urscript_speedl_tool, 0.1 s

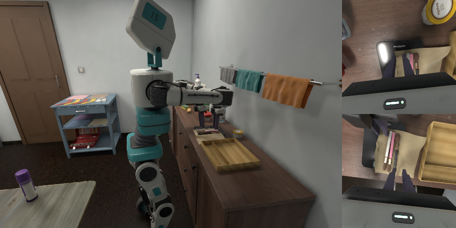R 216 488 1065, 14 99 2, 13 0 -99, 23. L 342 549 1168, -1 100 0, 14 0 -99, 23. Base. Camera 588, -1 35 94, 100 2 0

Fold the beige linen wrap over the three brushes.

speedl(in_tool([-0.023, -0.150, 0.038, 0.00, 0.00, 0.00]), a=5) # right
rq_move(213) # right
speedl(in_tool([0.000, 0.000, 0.000, 0.00, 0.00, 0.00]), a=5) # left
rq_move(210) # left
set_base([0.000, 0.000, 0.00])
